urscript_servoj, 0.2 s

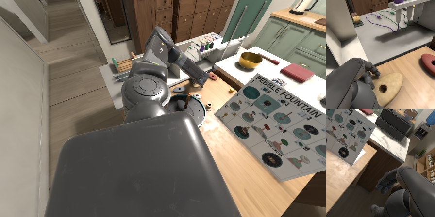R joints 93 90 -74 129 -85 67 -155, 350 -299 303, -4 13 -99, 94 33 0, 30, tips 15 24 124, 24 69 125, 6 70 125, -10 40 66, -22 40 60. L joints 78 73 -117 88 32 -60 158, 434 604 19, 46 8 -88, 16 -99 0, 53, tips 15 0 124, 15 -93 125, 6 -44 74, -10 -41 66, -22 -40 59. Torso joints 385. Base. Head 75 56. Camera 9 69 605, 14 53 -83, 96 -26 0
servoj([1.6222, 1.5623, -1.2898, 2.2492, -1.4834, 1.1768, -2.7109]) # right
rq_move(175) # right
set_thumb([0.015, 0.024, 0.124]) # right
set_index([0.024, 0.069, 0.125]) # right
set_middle([0.006, 0.070, 0.125]) # right
set_ring([-0.010, 0.040, 0.066]) # right
set_little([-0.022, 0.040, 0.060]) # right
servoj([1.3635, 1.2812, -2.0484, 1.5391, 0.5664, -1.0478, 2.7582]) # left
rq_move(115) # left
set_thumb([0.015, 0.000, 0.124]) # left
set_index([0.015, -0.093, 0.125]) # left
set_middle([0.006, -0.044, 0.074]) # left
set_ring([-0.010, -0.041, 0.066]) # left
set_little([-0.022, -0.040, 0.059]) # left
set_torso([0.385])
set_base([0.000, 0.000, 0.0000])
set_head([1.3052, 0.9834])

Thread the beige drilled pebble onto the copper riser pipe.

set_thumb([0.015, 0.023, 0.124]) # right
set_ring([-0.010, 0.040, 0.065]) # right
set_little([-0.022, 0.040, 0.059]) # right
servoj([1.3552, 1.2757, -2.0490, 1.5320, 0.5637, -1.0425, 2.7662]) # left
set_middle([0.006, -0.044, 0.073]) # left
set_little([-0.021, -0.039, 0.058]) # left
set_base([0.000, 0.000, -0.0001])
